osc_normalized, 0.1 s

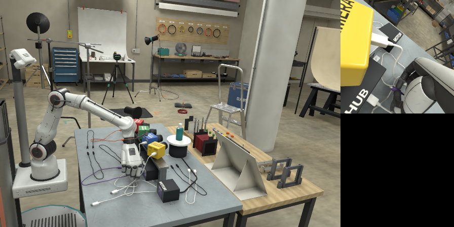R 534 -343 32, -1 19 -98, 1 -98 -19, 0, tips 24 54 154, 26 80 156, 9 64 89, -14 61 80, -31 59 72. Base. Camera 190 -1573 836, 38 87 -31, 92 -38 8

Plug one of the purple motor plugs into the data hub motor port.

[0.007, 0.003, -0.001, 0.000, 0.000, 0.000, 1.00, 0.000, 0.000, 0.000, 0.000, 0.000, 0.000, 0.000, 0.000, 0.000, 0.000, 0.000, 0.000, 0.000, 0.000, 0.000, 0.000, 0.000, 0.000]
